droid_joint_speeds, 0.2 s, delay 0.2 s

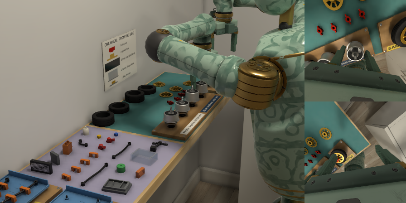R joints 138 61 -108 109 -111 118 -155, 482 -313 131, 0 0 -100, -32 -95 0, 110. L joints 115 -1 -90 89 135 -109 101, 447 -83 61, -1 0 -100, -42 -91 0, 54. Torso joints 196. Camera -271 1196 558, 55 -75 -36, -81 -59 -1

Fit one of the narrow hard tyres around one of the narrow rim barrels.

[0.00, 0.00, 0.00, 0.00, 0.00, 0.00, 0.00, 0.00, 0.06, 0.01, 0.02, -0.01, 0.07, -0.03, 0.00, 0.50, 0.000]
